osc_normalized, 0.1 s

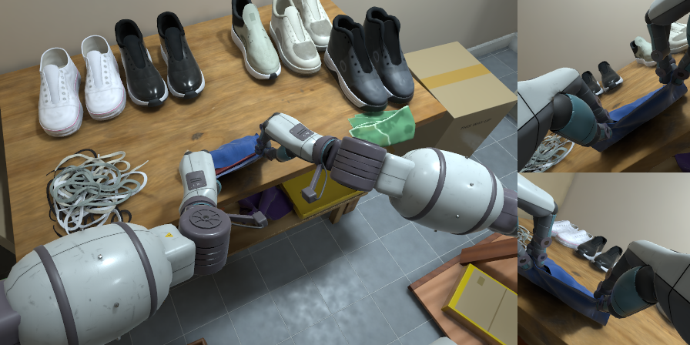R 610 -19 846, 45 19 -87, 85 20 48, 0, tips 20 50 154, 31 64 155, 6 64 154. L 602 135 833, 45 -13 -88, -88 10 -47, 0, tips 21 -49 154, 30 -64 155, 5 -60 154. Base. Camera 169 220 1495, 50 -25 -83, -43 -90 1

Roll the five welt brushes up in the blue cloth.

[0.056, 0.005, 0.020, -0.016, 0.068, 0.022, 1.00, 0.000, 0.000, 0.000, 0.000, 0.000, 0.000, 0.000, 0.000, 0.000, 0.046, 0.002, 0.019, -0.005, 0.072, 0.005, 1.00, 0.000, 0.000, 0.000, 0.000, 0.000, 0.000, 0.000, 0.000, 0.000, 0.000, 0.000, 0.000]
